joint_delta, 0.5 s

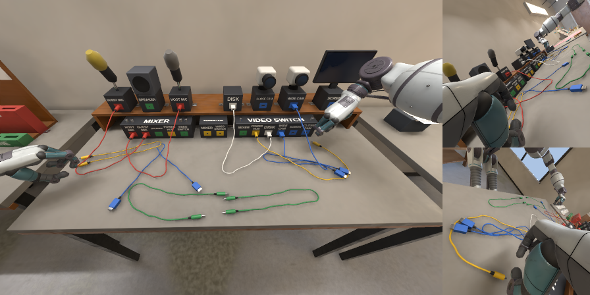R joints 124 61 -94 75 130 -90 -110, 742 -432 76, 12 9 -99, -49 87 2, 12, tips 24 35 133, 26 81 136, 9 54 93. L joints 125 104 -107 108 158 -45 -89, 550 510 67, 32 -39 -87, -54 68 -50, 9, tips 24 -37 133, 26 -79 136, 8 -54 93. Torso joints 327. Base. Head 0 45. Camera 247 0 479, 71 0 -71, 0 -100 0

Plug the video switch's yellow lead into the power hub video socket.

R475476490430483469407499t500500500i500500500m500500501 L500501502501500499501500t500500500i500500500m500500499 T499 B500500500
